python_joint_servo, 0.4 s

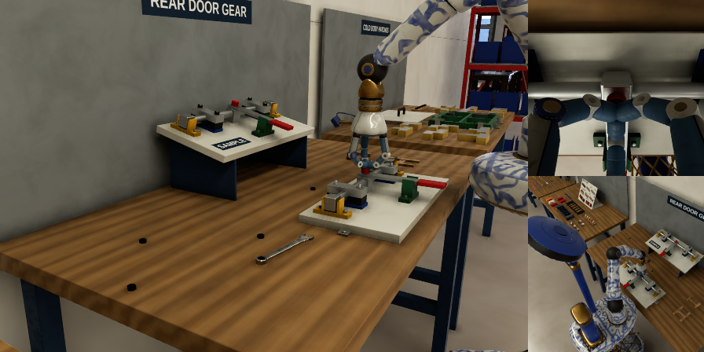R joints -57 38 -40 107 33 47 120, 458 198 83, 0 0 -100, -51 -86 0, 0, tips 0 -6 131, 6 4 131, -6 4 132. Torso joints 579. Base. Camera 88 1317 376, 50 -82 -26, -85 -52 0
arm.servo_j([-0.993, 0.671, -0.693, 1.876, 0.584, 0.812, 2.092])
arm.gripper.move(0.000)
arm.move_thumb(0.000, -0.006, 0.131)
arm.move_index(0.006, 0.004, 0.131)
arm.move_middle(-0.006, 0.004, 0.132)
torso.move(0.579)
base.move(0.000, 0.000, 0.000)

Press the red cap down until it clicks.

arm.servo_j([-0.971, 0.710, -0.668, 1.868, 0.607, 0.788, 2.077])
arm.gripper.move(0.016)
arm.move_thumb(0.000, 0.011, 0.118)
arm.move_index(-0.016, -0.009, 0.110)
arm.move_middle(0.018, -0.010, 0.109)
torso.move(0.577)
